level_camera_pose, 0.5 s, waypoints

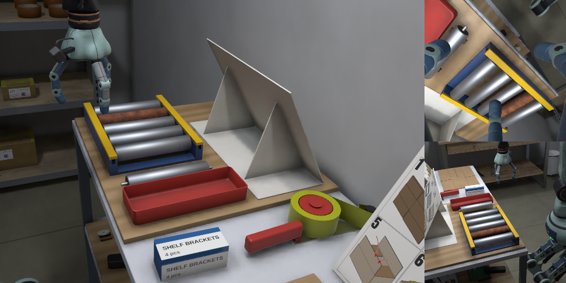R -234 361 827, 0 100 0, -65 0 76, 100, tips 0 -62 147, 48 28 147, -48 28 147. Base. Camera 596, 3 48 88, 100 -7 0
R441590457500600500435500576100t500500500i500500500m500500500 B500500500

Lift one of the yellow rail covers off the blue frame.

R439595467500600500418500557061t500516500i480489500m520489500
